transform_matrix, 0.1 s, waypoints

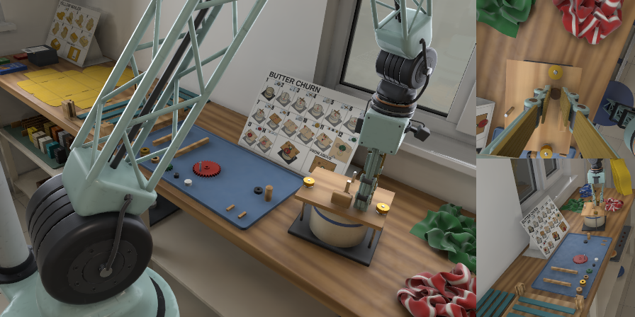R 638 -177 161, 0 0 -100, -99 -16 0, 22. Base. Camera -148 -395 716, 67 53 -53, 65 -76 7
matrix: 0.162 -0.987 -0.004 0.638 -0.987 -0.162 0.000 -0.177 -0.001 0.004 -1.000 0.161; gripper: 0.022
base: 0.000 0.000 0.000

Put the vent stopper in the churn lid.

matrix: 0.163 -0.987 -0.004 0.638 -0.987 -0.163 0.000 -0.177 -0.001 0.004 -1.000 0.160; gripper: 0.034
